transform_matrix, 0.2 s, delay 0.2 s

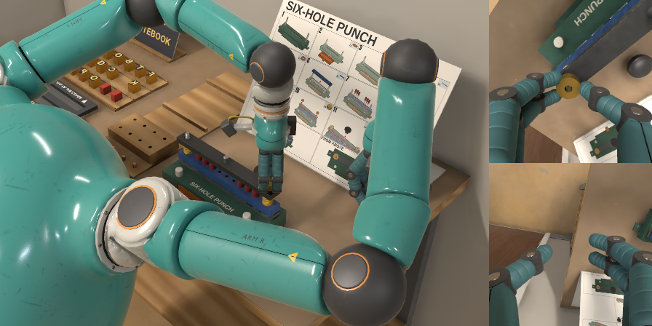R 381 -413 213, 0 0 -100, -25 97 0, 40, tips 0 -29 146, 12 28 146, -12 28 146. L 377 -182 117, 1 0 -100, 70 71 0, 18, tips 0 18 145, 12 -17 146, -12 -17 146. Base. Camera -308 -796 909, 55 54 -64, 71 -71 1
right matrix: -0.968 -0.252 0.001 0.381 -0.252 0.968 0.000 -0.413 -0.001 0.000 -1.000 0.213; gripper: 0.040; thumb: 0.000 -0.029 0.146; index: 0.012 0.028 0.146; middle: -0.012 0.028 0.146
left matrix: -0.713 0.701 0.006 0.377 0.701 0.713 -0.003 -0.182 -0.006 0.002 -1.000 0.117; gripper: 0.018; thumb: 0.000 0.018 0.145; index: 0.012 -0.017 0.146; middle: -0.012 -0.017 0.146
base: 0.000 0.000 0.000

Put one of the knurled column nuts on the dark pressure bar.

right matrix: -0.968 -0.252 0.001 0.381 -0.252 0.968 0.001 -0.413 -0.001 0.000 -1.000 0.213; index: 0.012 0.028 0.147; middle: -0.012 0.028 0.147
left matrix: -0.014 1.000 0.005 0.377 1.000 0.014 0.001 -0.184 0.001 0.005 -1.000 0.116; gripper: 0.003; thumb: 0.000 0.003 0.139; index: 0.012 -0.007 0.143; middle: -0.012 -0.006 0.142
